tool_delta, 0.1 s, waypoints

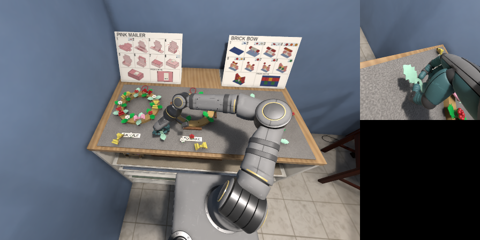R -89 607 349, 0 100 0, -95 0 -32, 6, tips 15 26 90, 15 52 91, 5 37 56. Base. Camera 1503, 0 81 58, 100 0 0

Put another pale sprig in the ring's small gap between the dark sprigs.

R496443491500500512496t501503499i501497499m500500500 B500500500
